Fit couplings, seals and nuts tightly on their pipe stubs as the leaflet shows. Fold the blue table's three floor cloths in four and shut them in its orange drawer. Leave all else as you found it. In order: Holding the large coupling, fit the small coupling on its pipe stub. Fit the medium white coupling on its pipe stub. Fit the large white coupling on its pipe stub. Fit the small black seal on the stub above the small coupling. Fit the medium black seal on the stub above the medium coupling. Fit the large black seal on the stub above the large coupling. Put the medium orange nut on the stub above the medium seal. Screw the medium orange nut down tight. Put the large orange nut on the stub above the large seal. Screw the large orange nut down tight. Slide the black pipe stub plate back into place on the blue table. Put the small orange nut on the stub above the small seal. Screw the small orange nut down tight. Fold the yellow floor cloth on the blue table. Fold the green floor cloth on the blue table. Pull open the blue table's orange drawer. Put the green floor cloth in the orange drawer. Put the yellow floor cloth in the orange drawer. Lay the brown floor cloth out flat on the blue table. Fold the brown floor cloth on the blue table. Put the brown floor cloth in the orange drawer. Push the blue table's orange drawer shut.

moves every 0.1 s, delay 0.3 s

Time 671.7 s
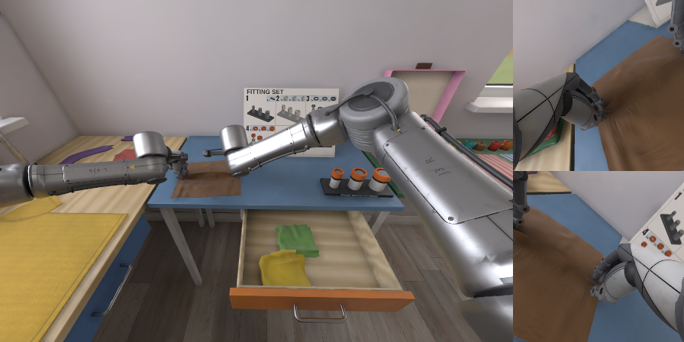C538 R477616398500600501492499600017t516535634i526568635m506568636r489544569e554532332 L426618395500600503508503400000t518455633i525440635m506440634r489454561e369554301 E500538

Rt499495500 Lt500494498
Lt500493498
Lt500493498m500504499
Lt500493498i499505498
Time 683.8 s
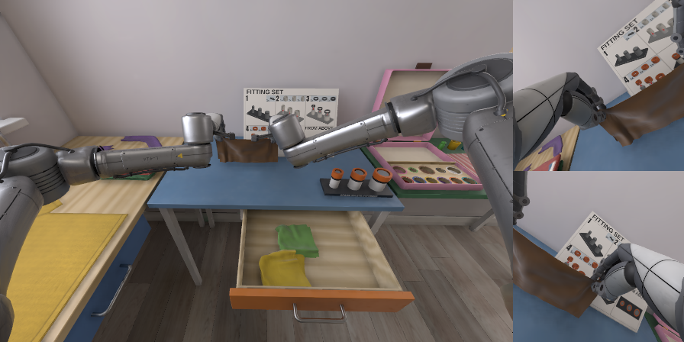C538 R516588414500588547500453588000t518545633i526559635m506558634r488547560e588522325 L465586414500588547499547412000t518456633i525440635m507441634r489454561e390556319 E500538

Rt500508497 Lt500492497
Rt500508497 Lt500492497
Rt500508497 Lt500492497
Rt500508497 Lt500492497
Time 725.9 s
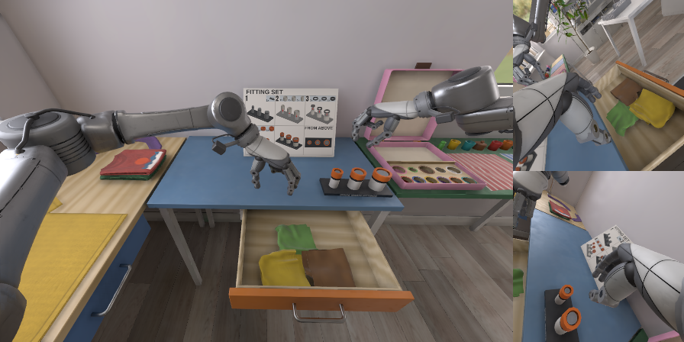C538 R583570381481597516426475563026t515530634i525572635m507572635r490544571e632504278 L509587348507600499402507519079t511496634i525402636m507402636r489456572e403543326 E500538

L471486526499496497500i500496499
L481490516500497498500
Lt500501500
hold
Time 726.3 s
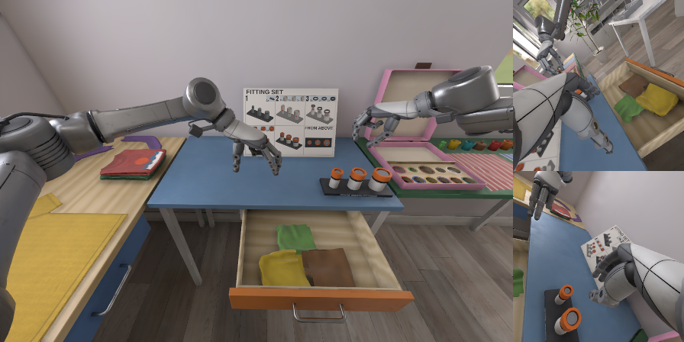C538 R583570381481597516426475563026t515530634i525572635m507572635r490544571e633504278 L497581360512599499401512512104t509509633i525390635m507389636r489456572e395543322 E500538

hold
B499500500
B493500500
L499499499 B480500500
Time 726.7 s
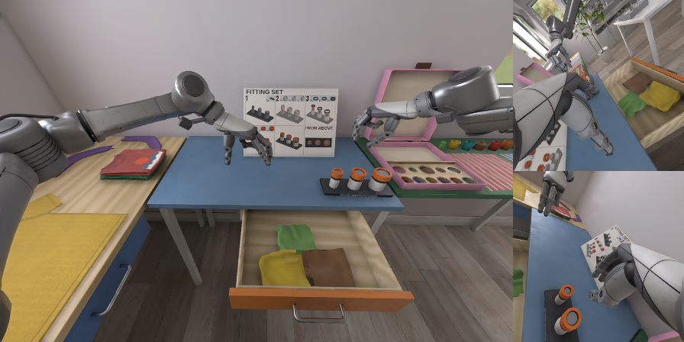C538 R583570381481597516426475563026t515530634i525572635m507572635r490544571e633504278 L493579364514599499401514509104t509510633i526388635m507388636r489456572e393544321 E500538

B466500500
B454500501
B444500501
B438500501
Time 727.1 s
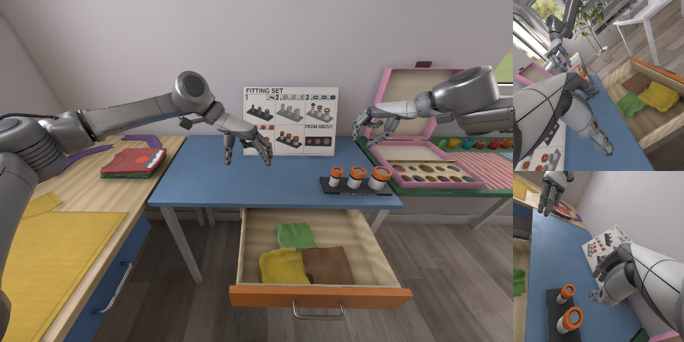C538 R583571380481597515426476563026t515530634i525572635m507572635r490544571e633504276 L493580363514599498401514509104t509510633i526388635m507388636r489456572e393543319 E500538

B437500500
B439500500
B444500501
B453500501
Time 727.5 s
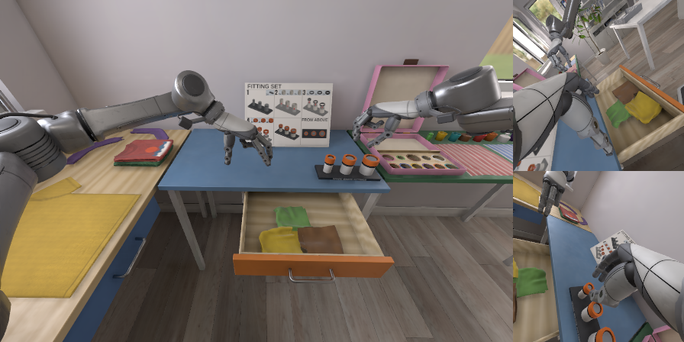C538 R583570381481597516426475563026t515530634i525572635m507572635r490544571e633504278 L493579364514599499401514509104t509510633i526388635m507388636r489456572e393543321 E500538

B465500500
B479500500
hold
hold
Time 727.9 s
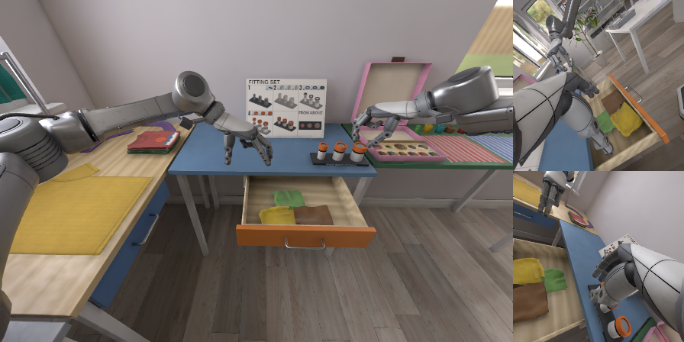C538 R583570381481597516426475563026t515530634i525572635m507572635r490544571e632504280 L493579365514599499401514509104t509510633i526388635m507388636r489456572e393544322 E500538

hold
hold
hold
R498507485503504502500t500503500i500498500m500497500e513513488
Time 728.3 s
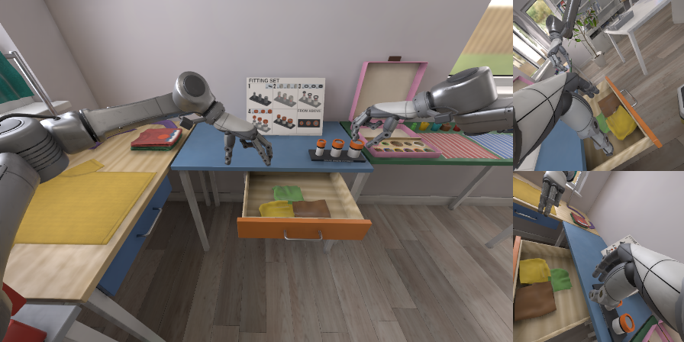C538 R583571382481597516426476563026t515530634i525572635m507572635r490544571e632504279 L493579365514599499401514509104t509510633i526388635m507388636r489456572e393544321 E500538

R497518475506508504500t501505500i500496500m500495500e526526472 L499500500
R499522468507511506500e531534464
R498519468507510506500i500499500m500499499e527533465
R498514474506508505500t501511497i499496499m500495498r500500498
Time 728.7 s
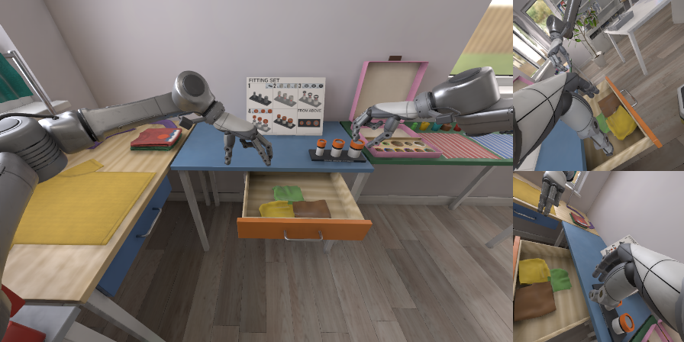C538 R583572380481597517428474564025t515530634i525571635m507571635r490544571e635505276 L493579364514599499401514509104t509510633i526388635m507388636r489456572e393543321 E500538

R497511480505506504500t500499500i500501500m500500501r500499500
R497510483504506503500t500505499i500498500m500497500r500500499
R498510484504505503500t499495502i501501501m500502501r500500501 L499500499
R499508486503504502500i500499500
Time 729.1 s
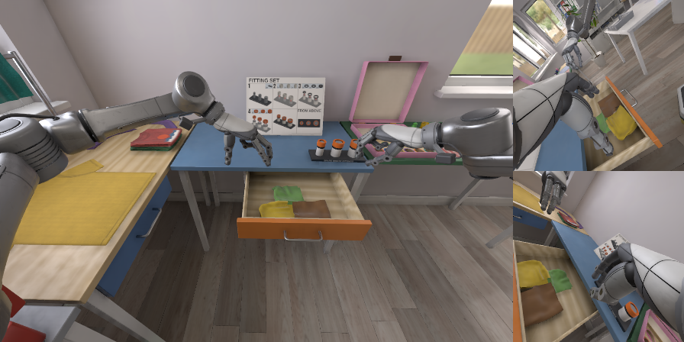C538 R582580368477593530440462570014t516537633i525567635m507566634r490544571e645518262 L492579364514599499401514509104t509510633i526388635m507388636r489456572e392544321 E500538

R500507488502504502500
R498505490502503502500
R498506490502503501500
R498506490503503501500
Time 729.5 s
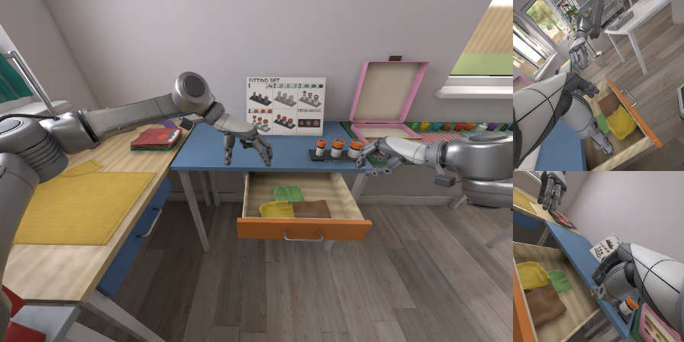C538 R582584362476590536447457573014t516536634i526567635m507566635r490544571e650526254 L493579364514599499401514509104t509510633i526388635m507388636r489456572e393544321 E500538

R498506490503503502500
R499507488502503502500
R499509486503504503500
R498511483504505503500
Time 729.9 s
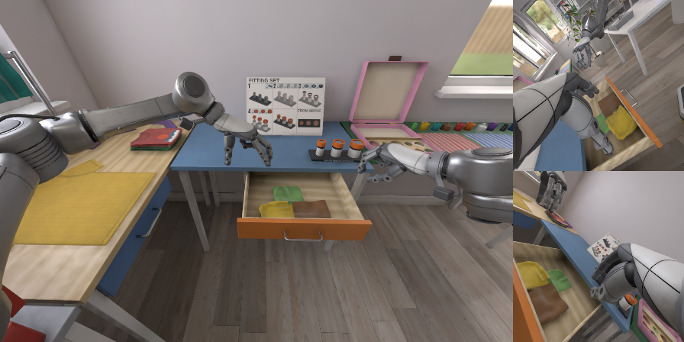C538 R581587359476588540451453574016t516535635i525566635m507567635r490544571e652533249 L493579364514599499401514509104t509510633i526388635m507388636r489456572e393544321 E500538

R498514481504506503500
R497516479505507503500
R496520477507509504500
R495523477508510504500
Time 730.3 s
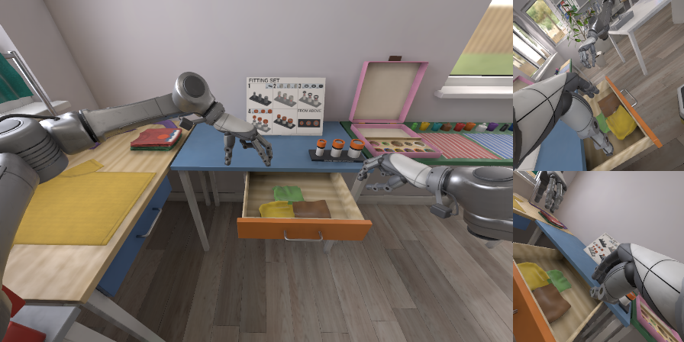C538 R581591354476586546457448574016t516535635i525566635m507567635r490544571e654542244 L492579364514599499401514509104t509510633i526388635m507388636r489456572e393544321 E500538

R494523478508509503500
R493523481508509502500
R492524482507509501500
R492525483507509502500
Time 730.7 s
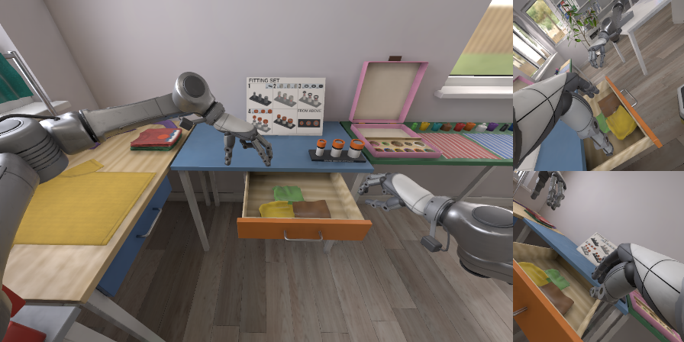C538 R579598346478580556469440574016t516535635i525566635m507567635r490544571e655560234 L493579364514599499401514509104t509510633i526388635m507388636r489456572e393544321 E500538

R491524483508509502500
R491524483508509502500e473558474
R491525483507509502500
R492525485508509502500
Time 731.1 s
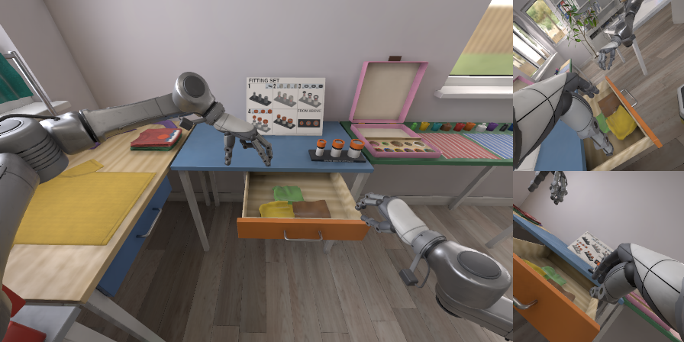C538 R577608339484572567481431570016t516535635i525566635m507567635r490544571e650584224 L492579364514599499401514509104t509510633i526388635m507388636r489456572e393544321 E500538

R492525486508508502500
R492524490506507501500e464536477
R493522495505505501500
R494520501504503501500
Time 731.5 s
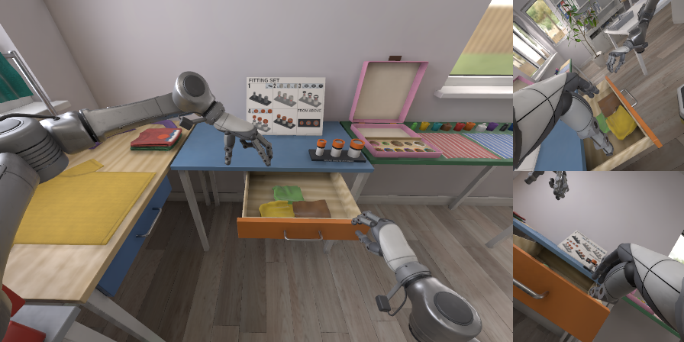C538 R574618333492563577492423563016t516535635i525566635m507567635r490544571e636607211 L493579365514599499401514509104t509510633i526388635m507388636r489456572e393544321 E500538

R494520504502502500500
R494520507502502500500
R494520507502502500500
R495519507503501500500
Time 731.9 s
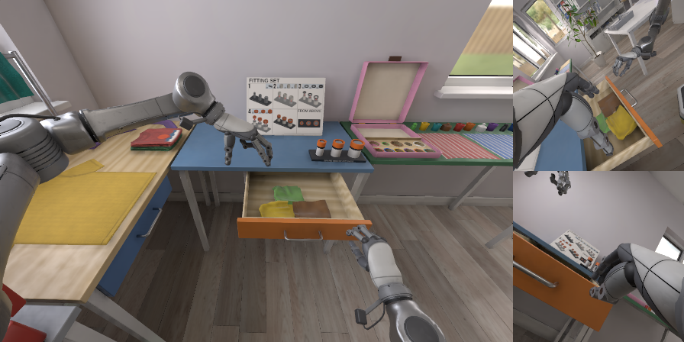C538 R572628331498557582498418557016t516535635i525566635m507567635r490544571e623620204 L493579365514599499401514509104t509510633i526388635m507388636r489456572e393544322 E500538

R495518507502501500500
R496513505501501500500
hold
hold
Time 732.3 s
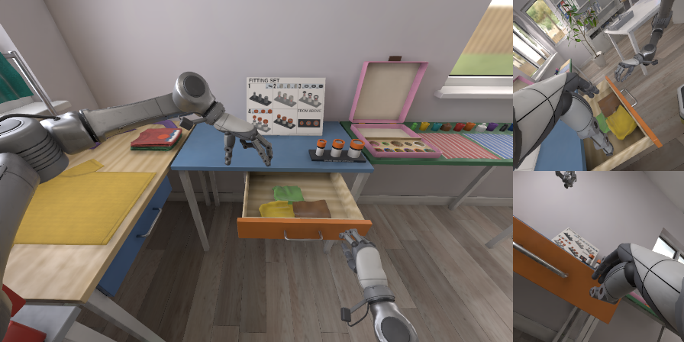C538 R570636334500554584500416554016t516535635i525566635m507567635r490544571e617626206 L493579365514599499401514509104t509510633i526388635m507388636r489456572e393544322 E500538

hold
hold
hold
R500499504
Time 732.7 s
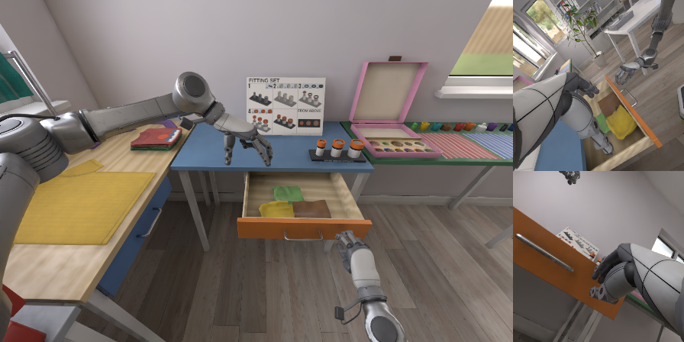C538 R569640336501553585500415553016t516535635i525566635m507567635r490544571e616628207 L493579365514599499401514509104t509510633i526388635m507388636r489456572e393544321 E500538

R500499508
R500499510
R500499510
R500499510
R500499511
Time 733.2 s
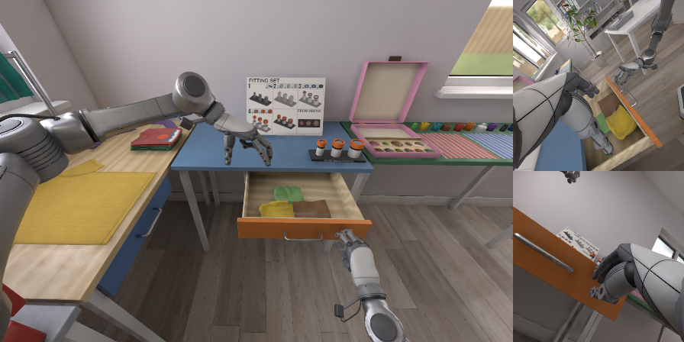C538 R569640337501553585500415553016t516535635i525566635m507567635r490544571e615628209 L493579365514599499401514509104t509510633i526388635m507388636r489456572e393544322 E500538

R500499513
R500499517
R500500519i501501501e500505520
R500499520m500503501
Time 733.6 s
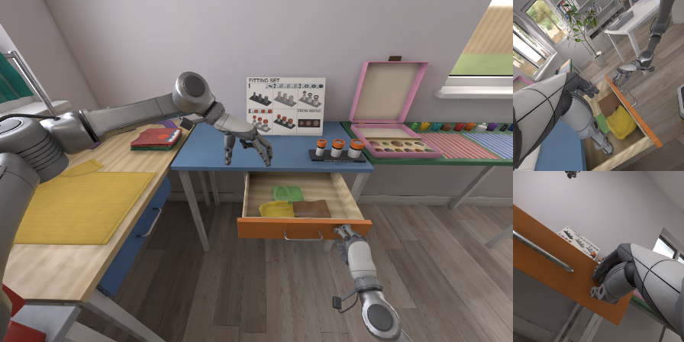C538 R569640342501553585500415553015t516535635i525566635m507565635r490544571e615630213 L493579365514599499401514509104t509510633i526388635m507388636r489456572e393544322 E500538

R501499523i501502501
R501499526m500503501
R501499528m500503501
R500499529i500503501m500503501
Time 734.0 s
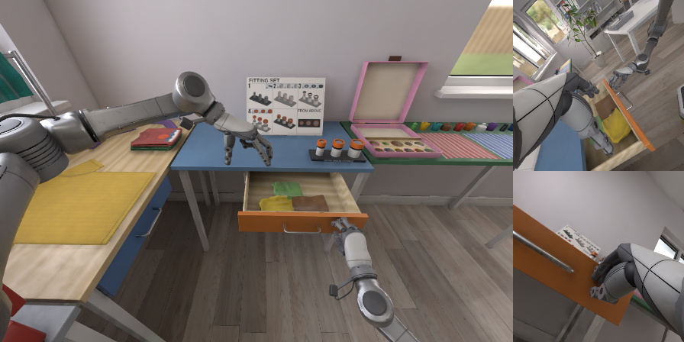C538 R569639349501553585500415553014t516535635i526565635m507565635r490544571e614632220 L493579365514599499401514509104t509510633i526388635m507388636r489456572e393544322 E500538

R501499529m500504501
R501499528
R501498528
R500498528
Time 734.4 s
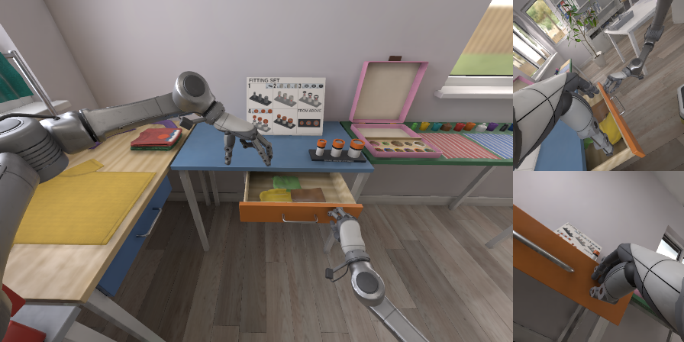C538 R569639361501553585500415553015t516535635i526565635m507566635r490544571e612634229 L493579365514599499401514509104t509510633i526388635m507388636r489456572e393544321 E500538

R501498528i500503500e497499529
R501499528
R501499528
R500499528
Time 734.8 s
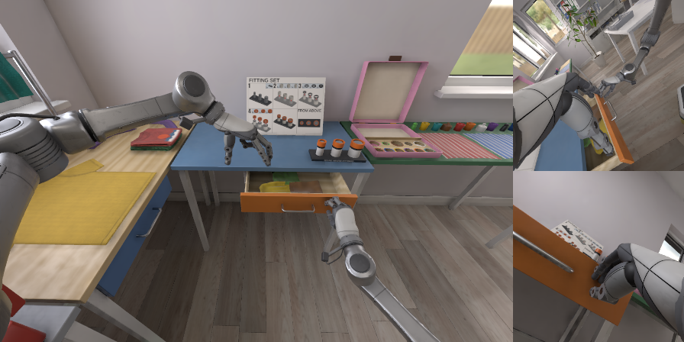C538 R570639373501553585500415553016t516535635i526566636m507567635r490544571e610635240 L493579364514599499401514509104t509510633i526388635m507388636r489456572e393544321 E500538

R500499528
R501499528i501502501m501502501
R501499527
R500498526m500501501
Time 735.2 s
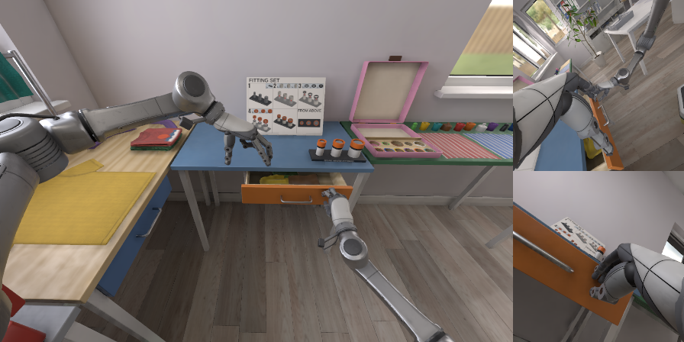C538 R570639384501553585500415553017t516535635i525567635m507567635r490544571e608635251 L493579364514599499401514509104t509510633i526388635m507388636r489456572e393544321 E500538

R500498521m500501501
R500499516
R500499514i500502500
R500499514
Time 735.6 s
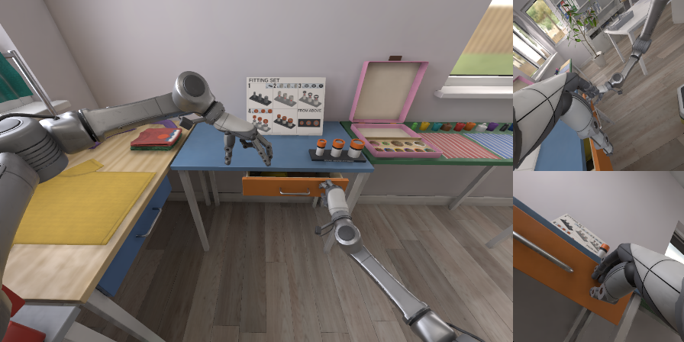C538 R570639396501553585500415553017t516534635i526567636m507567636r490544571e606633261 L493579364514599499401514509104t509510633i526388635m507388636r489456572e393544321 E500538

R500499514m500501500
R500499513
R500499508
R500499503i500501501
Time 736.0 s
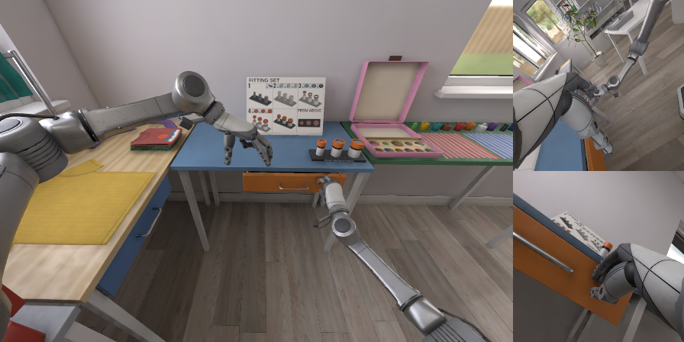C538 R571639403501553585500415553016t516534635i526567635m507567636r490544571e605631267 L493579364514599499401514509104t509510633i526388635m507388636r489456572e393544321 E500538

hold
hold
R500500502500500500500
R500500504
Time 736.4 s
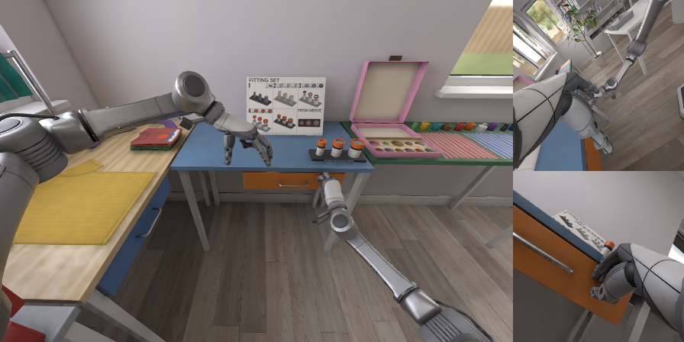C538 R571639406501553585500415553016t516534635i525567635m507567635r490544571e604630271 L493579364514599499401514509104t509510633i526388635m507388636r489456572e393544321 E500538

R500500504
R500499504
R500499505
R500499505m499501501
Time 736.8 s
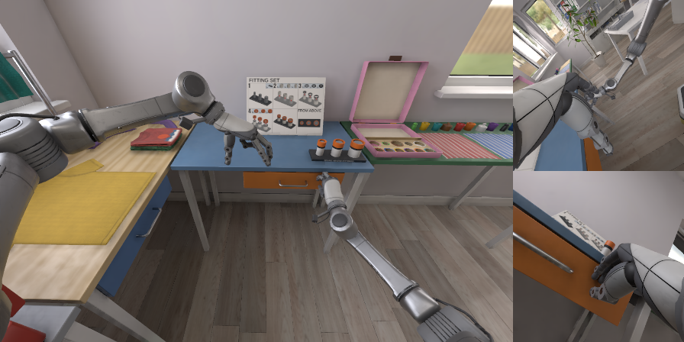C538 R571639407501553585500415553016t516534635i525566636m507567635r490544571e604630272 L493579364514599499401514509104t509510633i526388635m507388636r489456572e393544321 E500538

R500500504
R500500503
R500499503i501503500
R501499504
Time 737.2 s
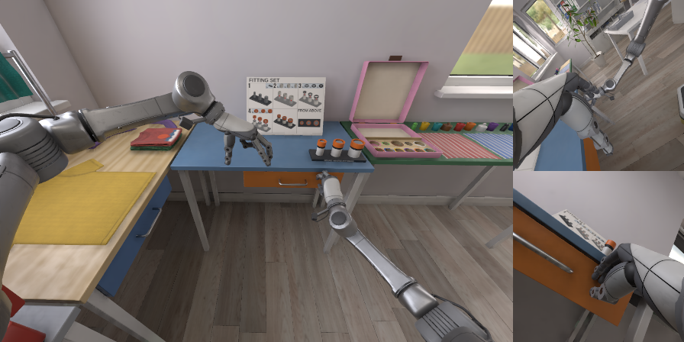C538 R571639409501553585500415553015t516534635i525566636m507566635r490544571e604629274 L493579364514599499401514509104t509510633i526388635m507388636r489456572e393544321 E500538

R501500505m501504501
R500500505m501505501
R500499505i501504501m501506501
Ri501504502m501507502
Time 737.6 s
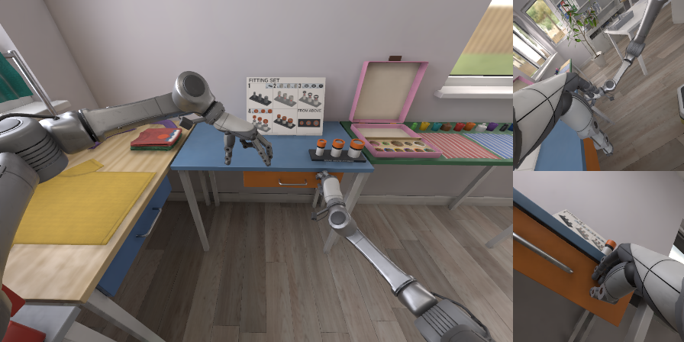C538 R571639410501552585500415552014t516534635i526565635m506564635r490544571e604629275 L493579364514599499401514509104t509510633i526388635m507388636r489456572e393544321 E500538

Rm501509502
hold
Ri500505502m501510503
Rm501512503
R500499503i500506501
R500499498i501507501m501513503
R500498492
R499496487m501510503
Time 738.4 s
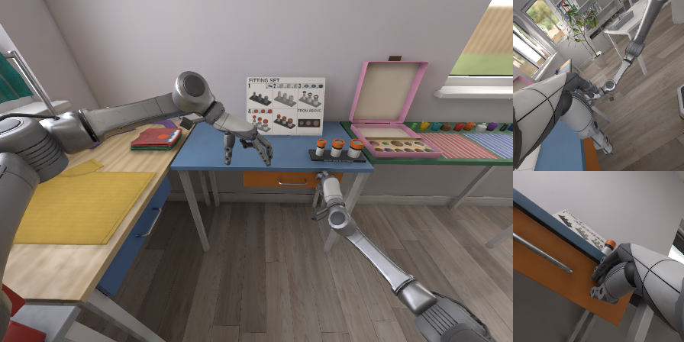C538 R571639410501552586501414552013t516534635i525565635m507563634r490544571e604628275 L493579365514599499401514509104t509510633i526388635m507388636r489456572e393544322 E500538

R499496484t500499500i500501500m500508502
R500496483t499495499i499501499m500504499
R502496483t499492499i499504499m499501498
R502494483499500500500t498490499i500507499m499502498
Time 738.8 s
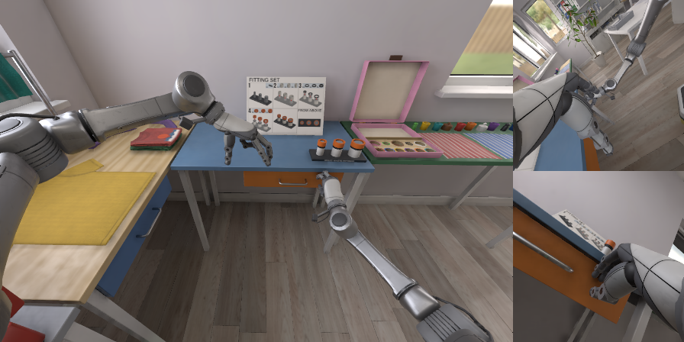C538 R571639407501552585501415552022t516535635i526571636m508574637r490544571e605630271 L493579364514599499401514509104t509510633i526388635m507388636r489456572e393544321 E500538

R502492483t498489500i500509500m500505499
R502491483499500500500t498489500i500510500m500508500e505501487
R503491483t498489500i500511500m500510500
R503492483499500500500t498490500i500511500m500510500
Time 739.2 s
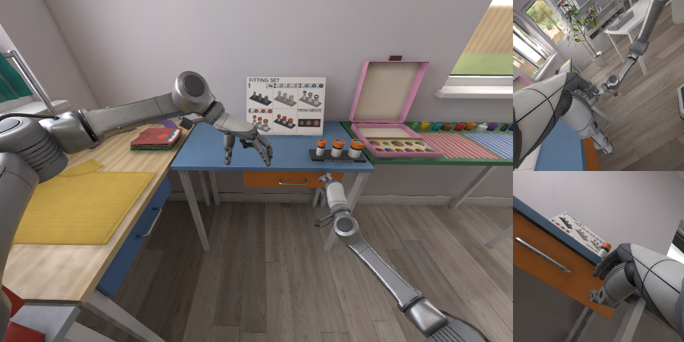C538 R571638400501554584500416554033t515527634i526575635m507578635r490544571e605632265 L493579364514599499401514509104t509510633i526388635m507388636r489456572e393544321 E500538

R502492484499500500500t498490500i500511500m500510500
R502491484499500500500t498489500i500510500m500510500
R503491483499500500500t498489500i500510500m500511500
R503492483499500500500t498489500i500510500m500511500
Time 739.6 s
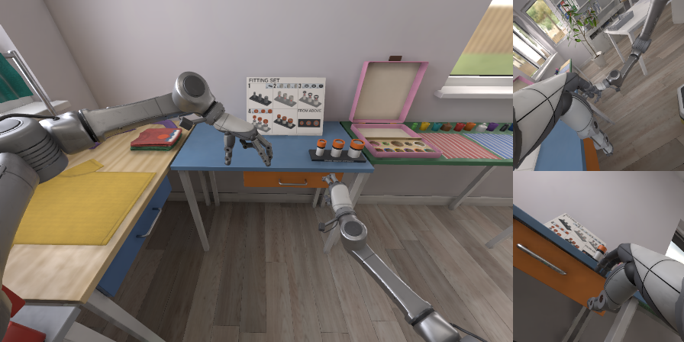C538 R573635393501555584501416555060t512513634i526589635m507589635r490544571e608633259 L493579364514599499401514509104t509510633i526388635m507388636r489456572e393544321 E500538

R503492483t498490500i500510500m500511500
R502491484499500500500t499491499m500510500e512494492
R502492484i500505499m500506500e513493492
R503491484499500500500
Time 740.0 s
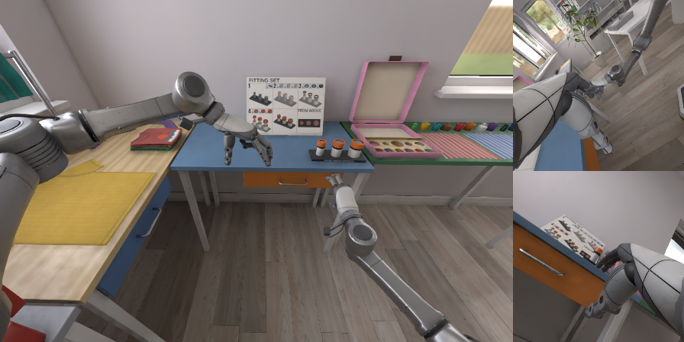C538 R574632387501557582500418557088t510499634i526603636m507603635r490544571e612632253 L493579364514599499401514509104t509510633i526388635m507388636r489456572e393544321 E500538

R503491483499500500500
R503492483i500501500
R503492484499500500500
R503492484498501500500
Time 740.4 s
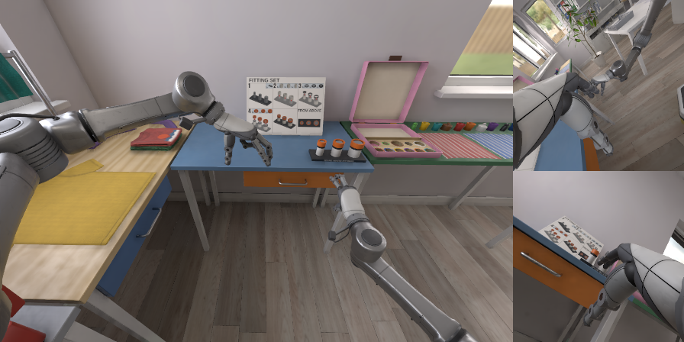C538 R575628380500558582501418558104t509490633i526611635m507612636r490544571e617629249 L493579364514599499401514509104t509510633i526388635m507388636r489456572e393544321 E500538

R502491484
R502491483
R503492483499500500500e512490491
R503492484
